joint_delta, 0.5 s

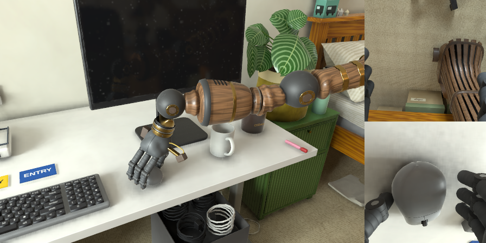R joints 67 21 22 4 -74 -49, 772 -513 27, 25 -15 -96, 84 52 14, 78, tips 0 -49 145, 23 46 146, 0 47 147, -23 46 147. L joints 7 121 141 -64 71 -45, 331 332 235, 0 0 -100, 0 -100 0, 126, tips 0 76 145, 23 -74 147, 0 -74 147, -23 -74 147. Torso joints 597. Camera 1004 136 550, -41 -79 -46, -89 46 2

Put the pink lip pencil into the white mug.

R469508583513447503517t500492500i500509500m500509500r500509500 L504492501496507503500
